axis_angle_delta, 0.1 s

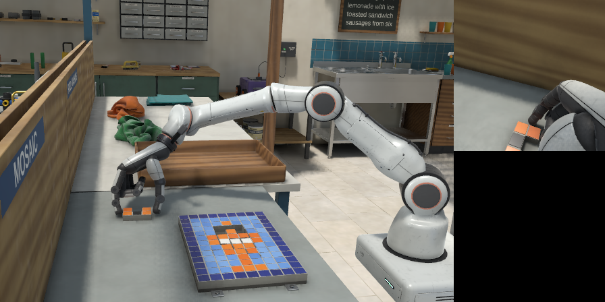R 822 -155 26, 2 44 -90, 100 -1 2, 54, tips 21 16 177, 22 119 178, 9 62 104, -14 57 92, -30 56 83. Base. Camera 819 1122 549, -18 -95 -27, -98 18 4

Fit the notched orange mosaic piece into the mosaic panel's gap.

position: 0.0 0.0 0.0; rotation: 0.34 -0.94 -0.08 0.1; gripper: 6.0; thumb: 0.0 -0.5 0.0; index: 0.0 0.3 0.0; middle: 0.0 0.0 0.2; ring: 0.0 0.0 0.1; little: 0.1 0.0 0.1
base: 0.0 0.0 0.0
